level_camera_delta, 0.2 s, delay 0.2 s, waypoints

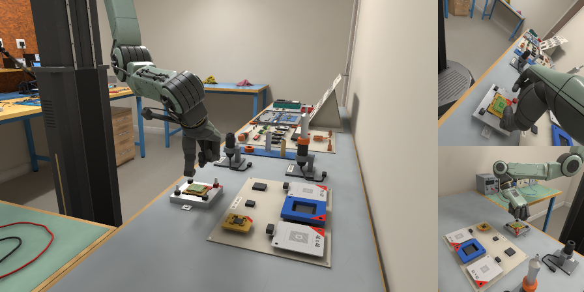R -56 307 757, -2 100 3, 33 -2 94, 26, tips 22 25 130, 22 88 132, 8 52 90, -13 48 79. Base. Camera 381, 0 30 96, 100 0 0

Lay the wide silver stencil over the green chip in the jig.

R500500500501500499586t499464518i508536517m500568560r500500499 B500500500
